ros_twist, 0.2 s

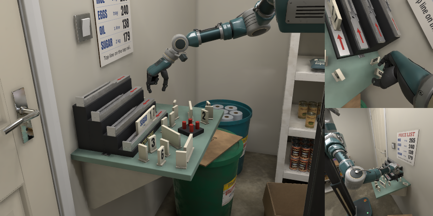R 560 -301 887, 8 -12 -99, 83 55 0, 28, tips 15 17 124, 15 77 126, 7 43 74, -10 40 66, -22 39 59. Base. Camera 128 951 1331, 29 -88 -37, -95 -30 -4

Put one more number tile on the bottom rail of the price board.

twist: {linear: {x: 0.145, y: -0.120, z: -0.083}, angular: {x: 0.16, y: 0.14, z: 0.48}}
gripper: {position: 0.027}
thumb: {thumb_x: -0.001, thumb_y: 0.006, thumb_z: 0.002}
index: {index_x: -0.001, index_y: -0.007, index_z: 0.003}
middle: {middle_x: 0.000, middle_y: 0.000, middle_z: 0.000}
ring: {ring_x: 0.000, ring_y: 0.000, ring_z: 0.000}
little: {little_x: 0.000, little_y: 0.000, little_z: 0.000}
cmd_vel: {linear: {x: 0.000, y: 0.000}, angular: {z: 0.00}}
